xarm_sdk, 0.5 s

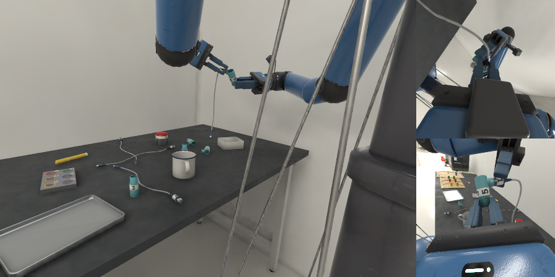R 549 -146 332, 12 99 -7, 93 -8 37, 21. L 577 -98 381, -27 -84 -47, -19 -43 88, 15. Base. Camera -226 326 361, 87 -41 -27, -41 -91 5
right.set_servo_cartesian([548.6, -145.9, 331.7, 101.1, -68.1, 162.8])
right.set_gripper_position(186)
left.set_servo_cartesian([577.4, -97.6, 380.6, 117.9, -2.3, -19.0])
left.set_gripper_position(134)
base.move(0.0, 0.0, 0.0)

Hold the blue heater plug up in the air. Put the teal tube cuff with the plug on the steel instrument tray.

right.set_servo_cartesian([553.4, -144.5, 335.3, 99.7, -69.2, 162.6])
right.set_gripper_position(4)
left.set_servo_cartesian([569.7, -99.3, 375.1, 117.7, -1.6, -18.0])
left.set_gripper_position(0)
base.move(0.1, 0.0, 0.0)
